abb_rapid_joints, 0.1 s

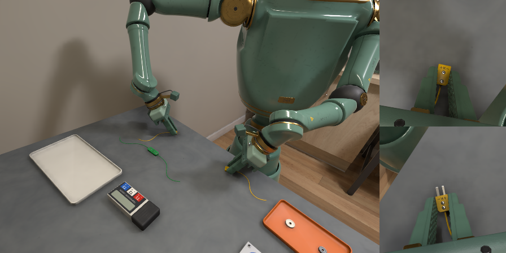R joints 11 95 -58 106 138 -45 -101, 235 -420 17, -3 50 -87, 100 6 1, 16. L joints 47 -16 -59 57 72 -83 -22, 405 -209 17, -9 -49 -87, -98 18 0, 15. Torso joints 366. Camera 861 -330 459, -83 -4 -56, -8 99 6
T_ROB_R: MoveAbsJ [10.5,95.1,-58.4,106.4,137.6,-45.3,-101.3], vmax, fine, tool0;
T_ROB_R: g_MoveTo 16.1;
T_ROB_L: MoveAbsJ [46.5,-16.2,-59.4,56.7,72.3,-83.1,-22.0], vmax, fine, tool0;
T_ROB_L: g_MoveTo 15.3;
Set_torso [365.8];

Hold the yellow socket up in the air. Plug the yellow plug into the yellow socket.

T_ROB_R: g_MoveTo 0.0;
T_ROB_L: g_MoveTo 0.0;
